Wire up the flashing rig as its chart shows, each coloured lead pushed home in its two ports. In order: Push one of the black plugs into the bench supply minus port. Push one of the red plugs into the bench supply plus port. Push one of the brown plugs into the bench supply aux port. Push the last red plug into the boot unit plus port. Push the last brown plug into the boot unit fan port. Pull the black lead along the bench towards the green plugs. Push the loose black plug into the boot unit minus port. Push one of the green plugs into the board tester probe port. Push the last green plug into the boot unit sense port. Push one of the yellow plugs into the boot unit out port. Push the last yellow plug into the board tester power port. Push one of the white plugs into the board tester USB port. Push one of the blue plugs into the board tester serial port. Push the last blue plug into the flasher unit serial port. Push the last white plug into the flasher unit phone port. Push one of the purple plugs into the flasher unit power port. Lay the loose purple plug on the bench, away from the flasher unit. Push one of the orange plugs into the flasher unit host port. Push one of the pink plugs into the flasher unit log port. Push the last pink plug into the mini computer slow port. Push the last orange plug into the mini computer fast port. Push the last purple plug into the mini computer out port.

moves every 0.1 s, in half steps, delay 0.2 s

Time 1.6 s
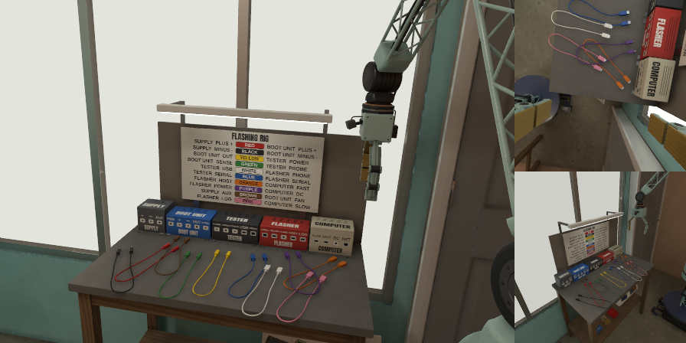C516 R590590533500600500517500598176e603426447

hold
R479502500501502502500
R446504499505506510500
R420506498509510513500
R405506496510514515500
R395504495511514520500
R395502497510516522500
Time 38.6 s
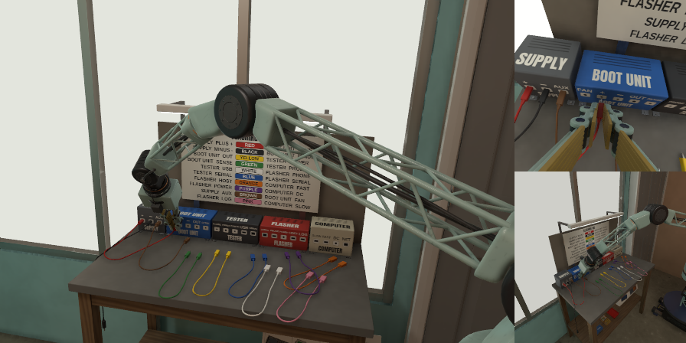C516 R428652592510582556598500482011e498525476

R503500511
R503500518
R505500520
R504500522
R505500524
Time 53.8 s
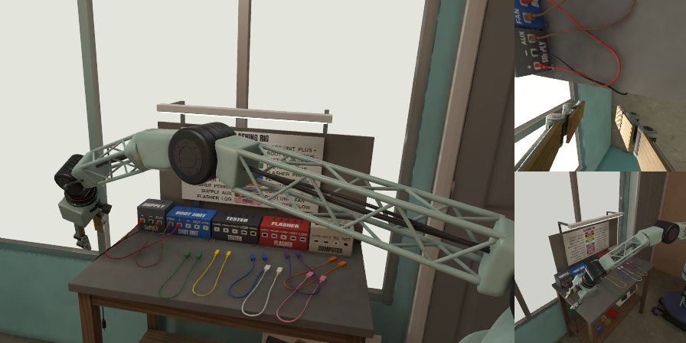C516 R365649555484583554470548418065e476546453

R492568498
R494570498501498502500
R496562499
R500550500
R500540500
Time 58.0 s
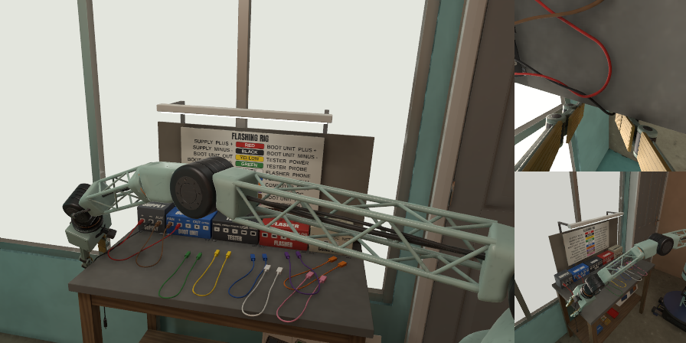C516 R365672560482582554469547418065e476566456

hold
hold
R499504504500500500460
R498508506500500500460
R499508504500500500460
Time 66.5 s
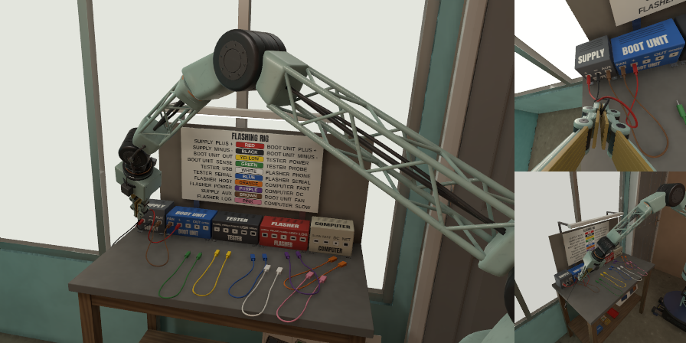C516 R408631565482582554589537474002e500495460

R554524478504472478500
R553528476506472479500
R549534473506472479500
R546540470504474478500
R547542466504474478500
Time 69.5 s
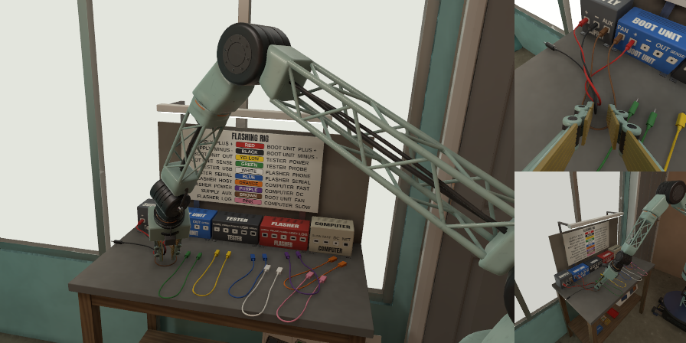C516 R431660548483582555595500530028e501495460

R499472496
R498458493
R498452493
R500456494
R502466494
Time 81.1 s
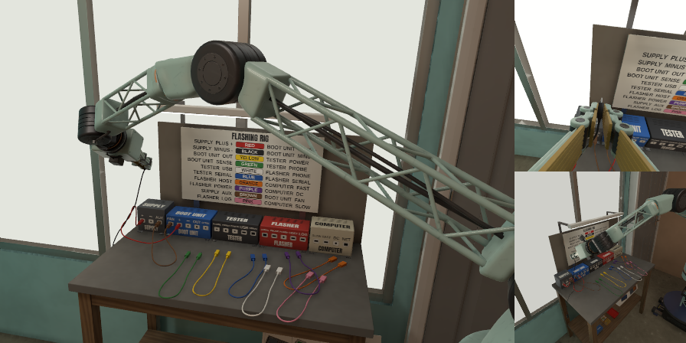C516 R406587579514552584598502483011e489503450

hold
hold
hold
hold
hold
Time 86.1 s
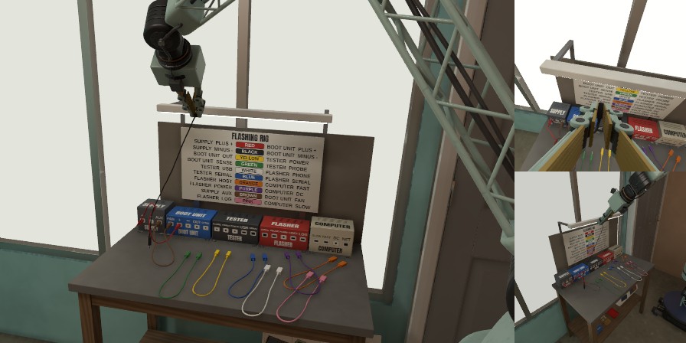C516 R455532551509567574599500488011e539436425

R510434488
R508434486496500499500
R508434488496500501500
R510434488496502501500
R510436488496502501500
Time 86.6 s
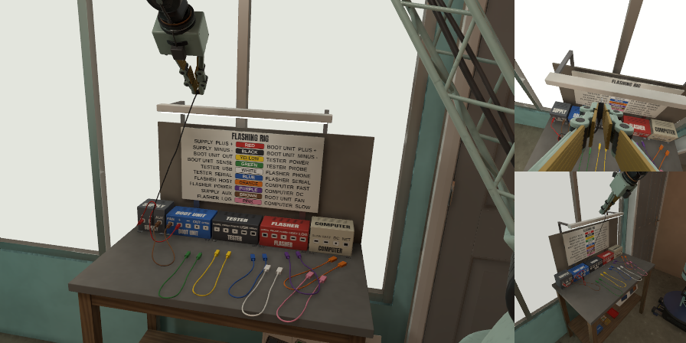C516 R458514547509570571599500487011e545431421

R506436487496500499500
R508442488496500499500
R507454491
R503476497498502499500
R501492498
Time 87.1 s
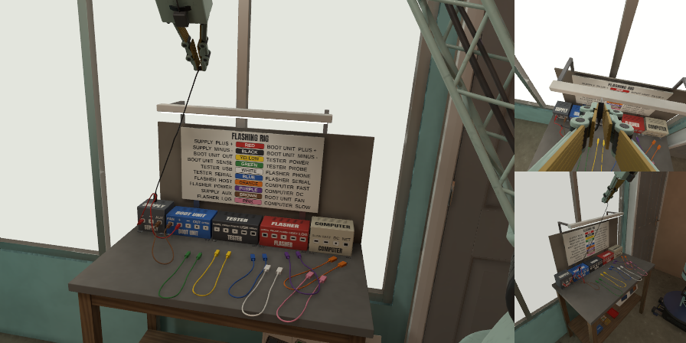C516 R460498544508573568599501487011e549429419

hold
hold
hold
hold
hold
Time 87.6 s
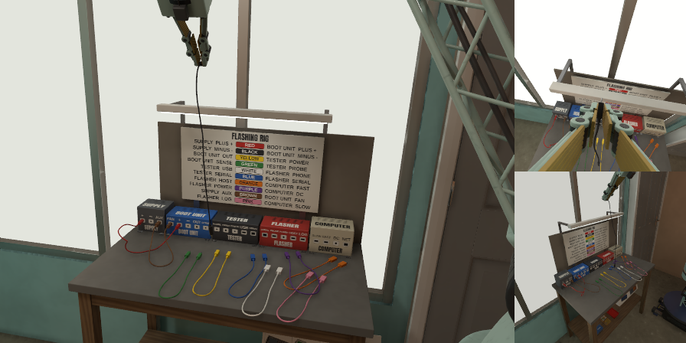C516 R460497544509573567599500487011e549429419

R480508503498498501500
R458518502494496500500
R441528504492496500500
R437528503491496502500
R434528504491494502500
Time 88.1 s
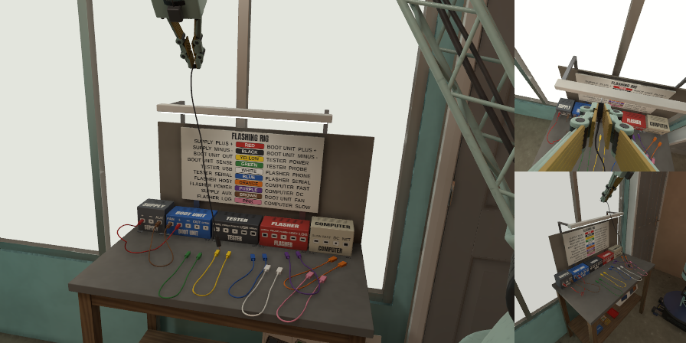C516 R452501544508576564599499488011e543433423

R434530504491492504500
R434532504491492504500
R438532505489492503500
R438536505489492501500
R440540506489494501500
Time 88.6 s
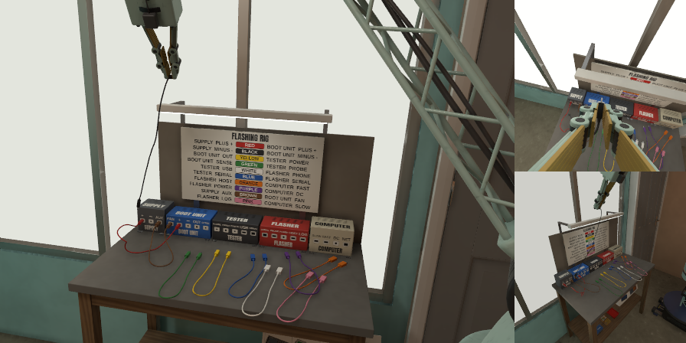C516 R434509545504583556600499494011e528446432

R440542506491494504500
R442544506491494504500
R446546505489492501500
R448546506489492501500
R459538505491496502500
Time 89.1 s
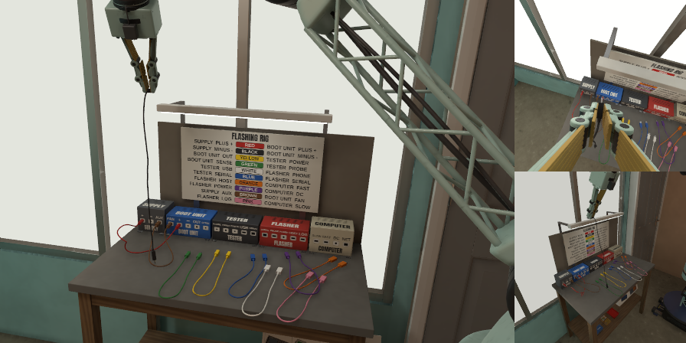C516 R418520546501588547600499500011e514463441

R472528504496496501500
R485514502498498501500
hold
hold
hold
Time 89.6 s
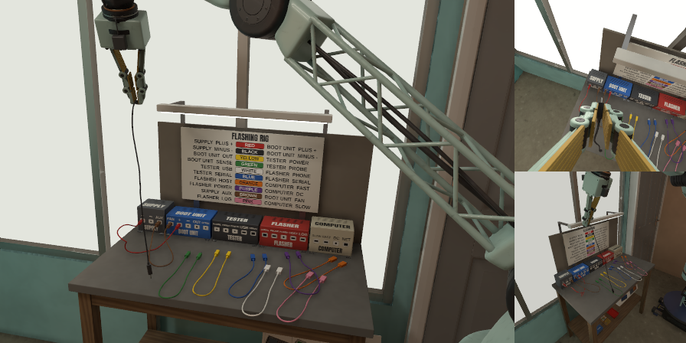C516 R411527547499591542600500502011e508473446

hold
hold
hold
hold
hold
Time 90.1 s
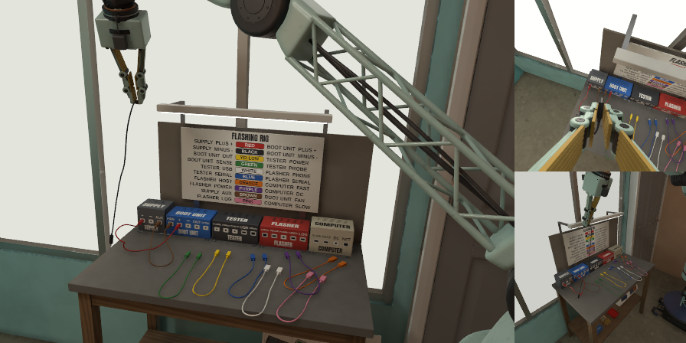C516 R411527547499591542600500502011e508472446

hold
hold
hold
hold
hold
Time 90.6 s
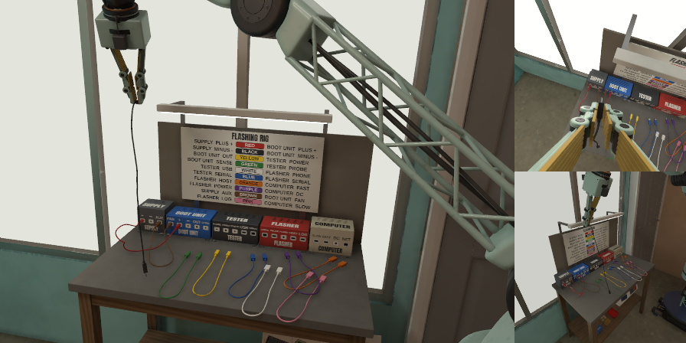C516 R411527547499591542600500502011e508472446

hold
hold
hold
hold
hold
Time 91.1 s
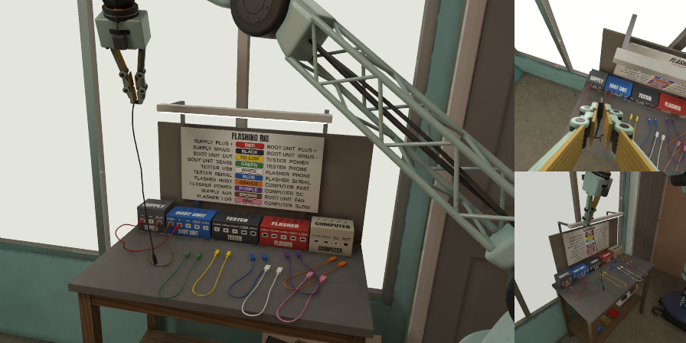C516 R411527547499591542600500502011e508472446

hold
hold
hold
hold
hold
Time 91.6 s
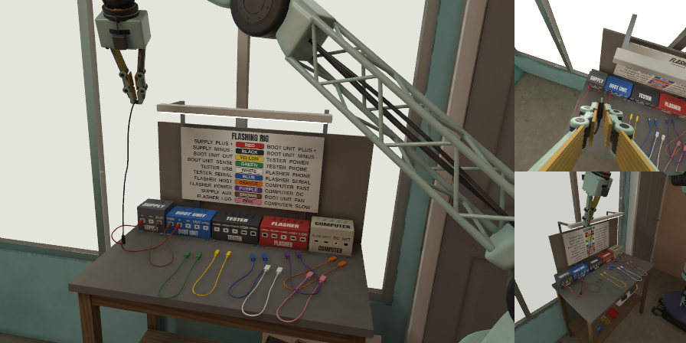C516 R411527547499591542600500502011e508472446

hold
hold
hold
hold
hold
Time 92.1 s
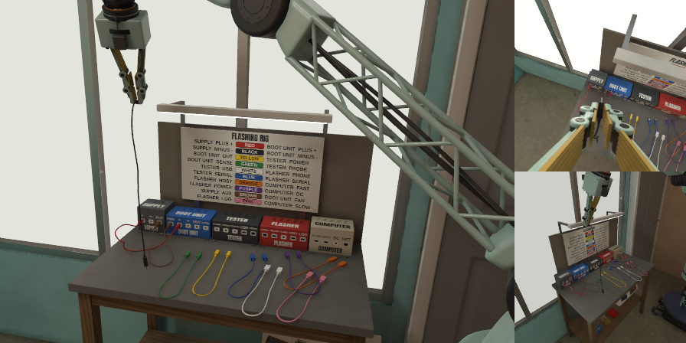C516 R411527547499591542600500502011e508472446

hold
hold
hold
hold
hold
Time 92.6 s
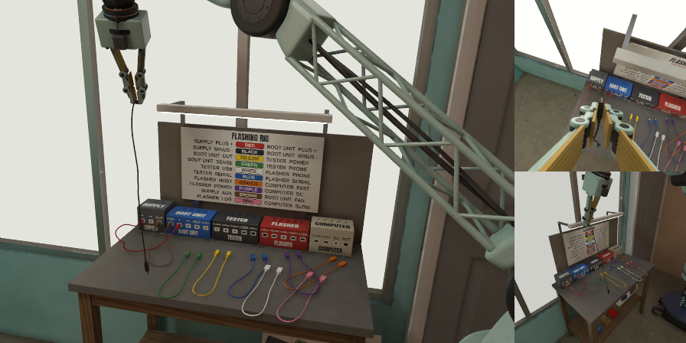C516 R411527547499591542600500502011e508472446

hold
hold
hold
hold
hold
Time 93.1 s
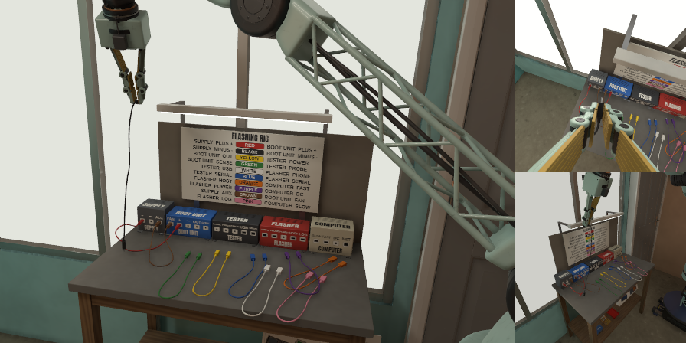C516 R411527547499591542600500502011e508472446

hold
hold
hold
R503524490502500501500
R506548479506500500500
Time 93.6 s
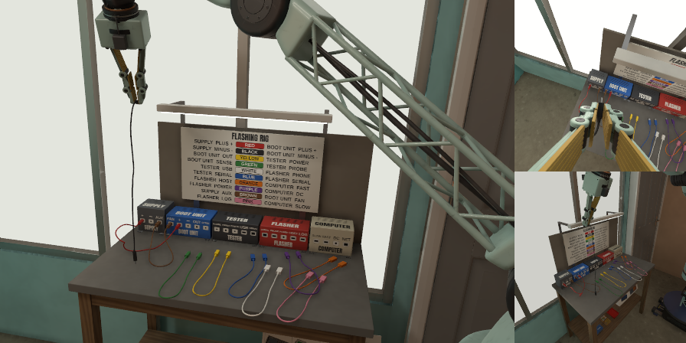C516 R411527547499591542600500502011e508472446

R506562466508498500500
R501564452508498500500
R494560440506498502500
R486554432506500502500
R482548426504500501500
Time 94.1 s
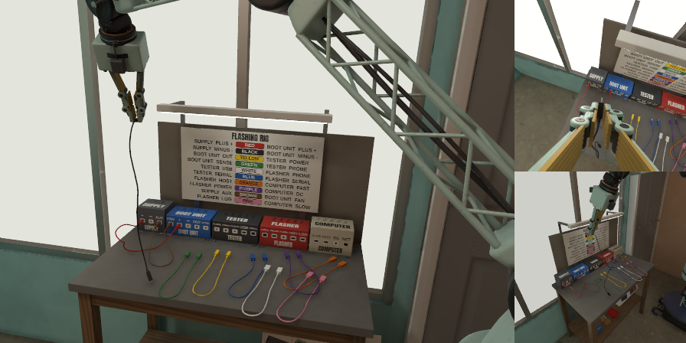C516 R412543537499587549600500503011e513459435

R477546427502500499500
R477544429502500499500
R475546428502500501500
R473542428502502501500
R468540429
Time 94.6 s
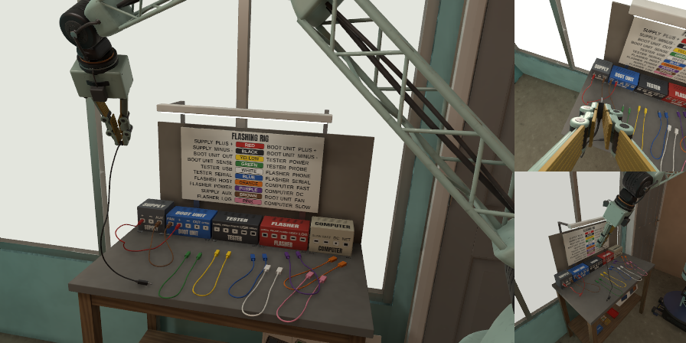C516 R406556518498584553600500502011e510456423

R466542430501502498500
R465542432502502499500
R464540429
R463540431502500501500
R458546444501502502500
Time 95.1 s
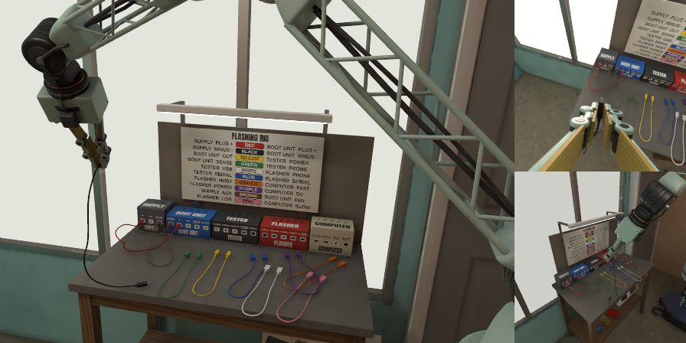C516 R396567498500583556600500501011e502460413

R450554463501500502500
R447554497501498502500
R446552528500498506500
R450548552500496508500
R457542565500496508500
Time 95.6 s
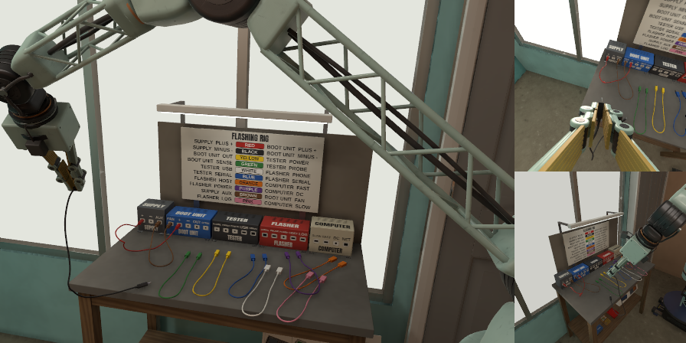C516 R381582494499582557600501499011e490473411

R463540571502496509500
R470542577504496509500
R482542578504496509500
R494540579502498509500
R507540579502500509500
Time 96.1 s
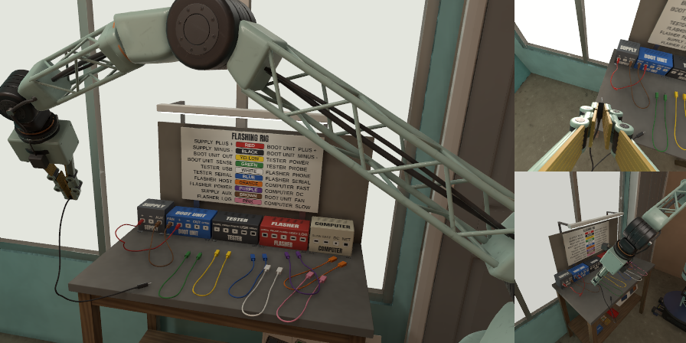C516 R374594513495582556600506501011e483489423

R517542580502500507500
R521538579502500507500
R524538577500502506500
R524540577500502506500
R523538579503502505500
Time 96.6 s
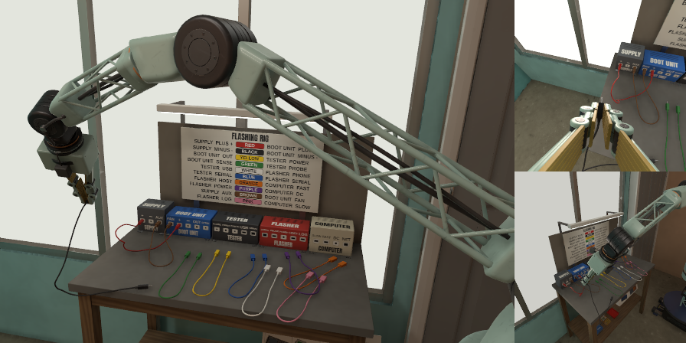C516 R378604532492582556599510499011e485496436

R524536577503502505500
R524540577501502504500
R524542576500502506500
R525544574502504507500
R523544571503504505500
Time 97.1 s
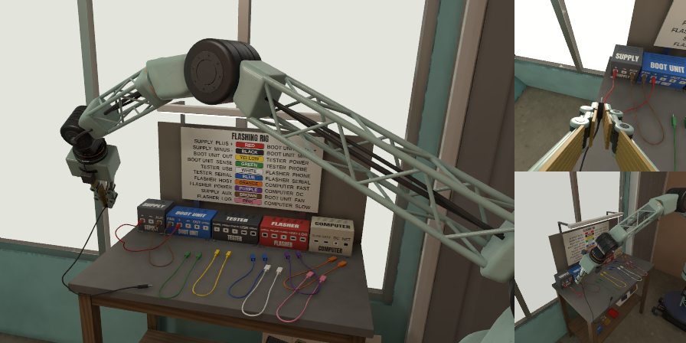C516 R384616553491582556599514496011e487505449

R523548571503504505500
R526550568503506505500
R526550568503508505500
R527552566503508505500
R527554566503508503500
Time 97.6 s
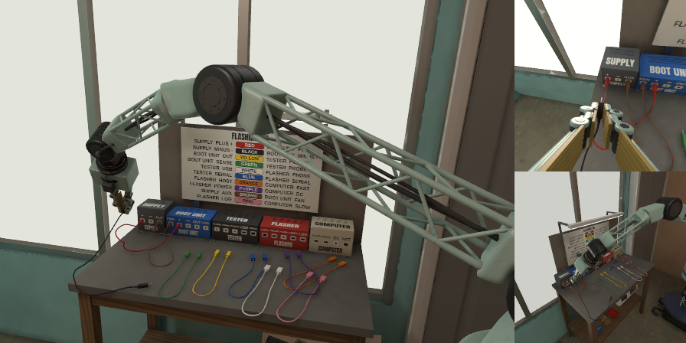C516 R391629572491582557598517490011e489518460

R527554566503508503500
R526554563503508505500
R522556560
R516556552505502504500
R512548539
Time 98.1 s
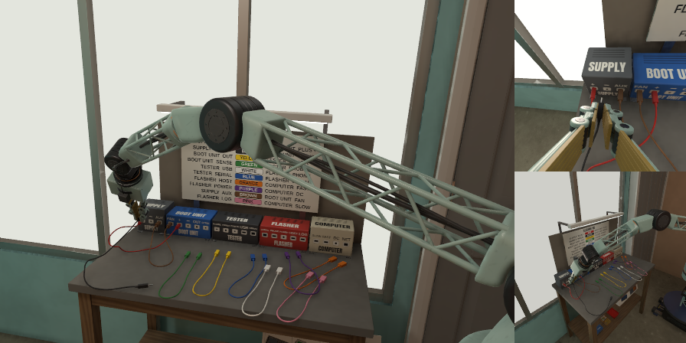C516 R398644589493581558597520483011e491536471

R505536524504502501500
R499516510
R499506502
hold
hold
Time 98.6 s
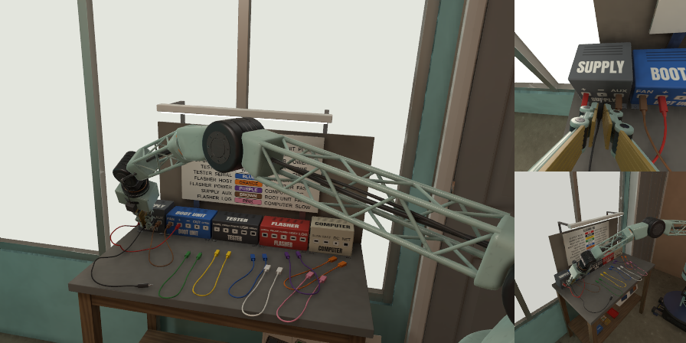C516 R400652595494580560596521482011e491545474

hold
R501502504498498499500
R502500507
R502502509499498502500
R500498508
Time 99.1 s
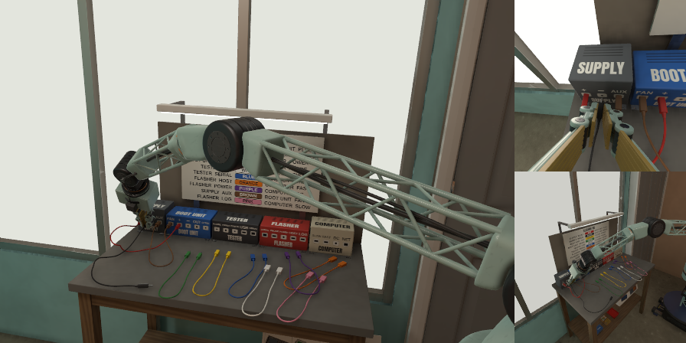C516 R400652596493581559596520483011e491546475

R502498509
R502500509
R502500513
R503502518
R505502520
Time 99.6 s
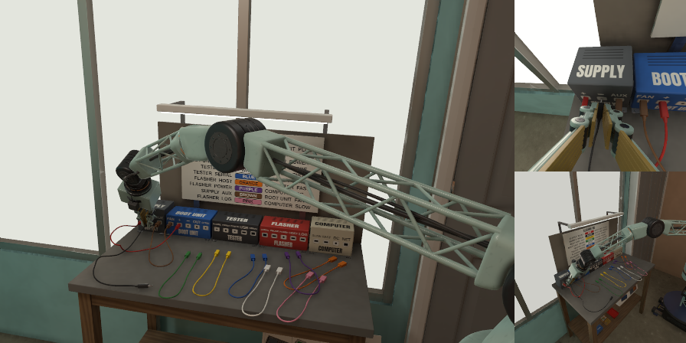C516 R400652598493581558596521483011e492547476

R504502522
R504502524
R504502528
hold
hold
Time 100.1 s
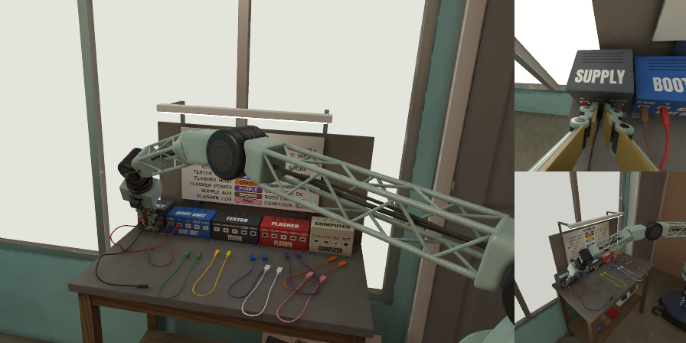C516 R401652600492582556596521483011e493551478

R499500510
R498500501
R499500502
hold
hold
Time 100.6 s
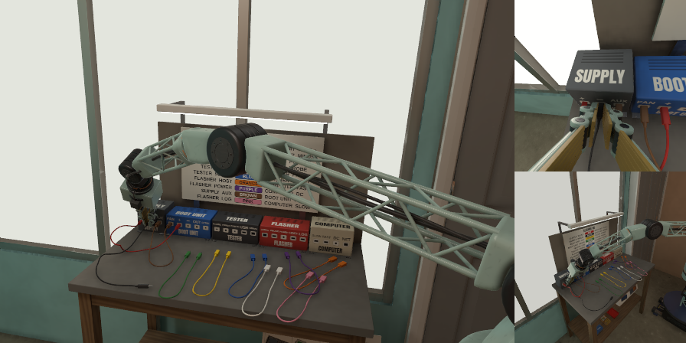C516 R401652600492581559596522483011e493549477

R500500500502500501500
R500502500
hold
hold
R500500500
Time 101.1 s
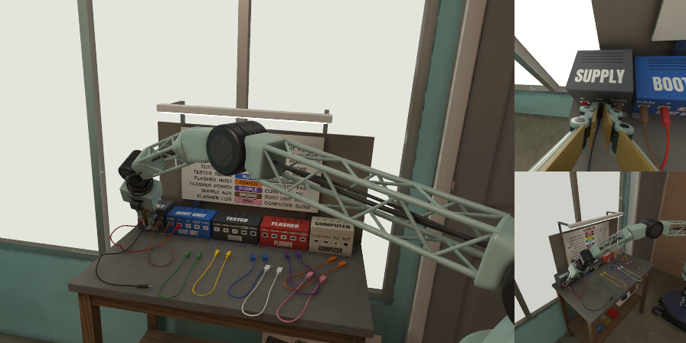C516 R401652600492581558596521484011e493548477

hold
hold
hold
hold
hold
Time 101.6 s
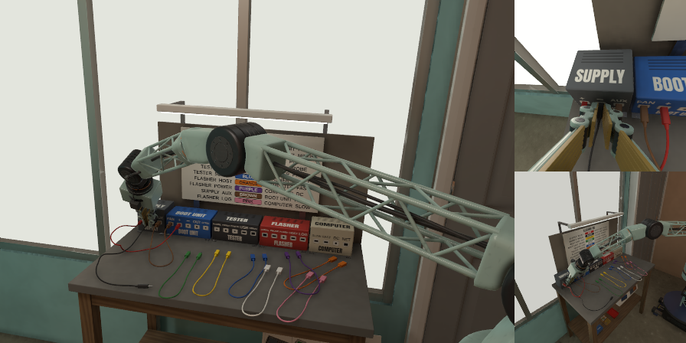C516 R401652600492581558596522484011e493549478

R499500498500500500511
hold
hold
hold
hold
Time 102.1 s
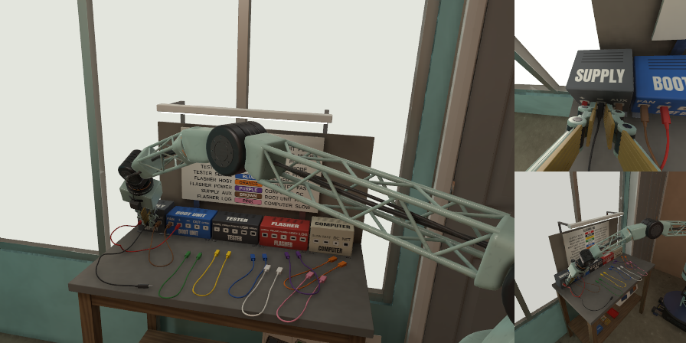C516 R400652600492581559596522484022e493548477

R500478500501500498500
R501446498501502498500
R505436474499510498500
R513450441497520495500
R516474415498530493500
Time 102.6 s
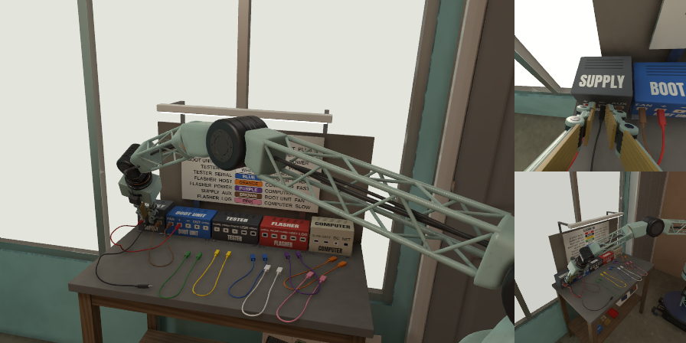C516 R401642596495581559595521479022e493541475

R517486403498536491500
R520494402497536489500
R520498402495536488500
R520496402495538490500
R520498400495538490500
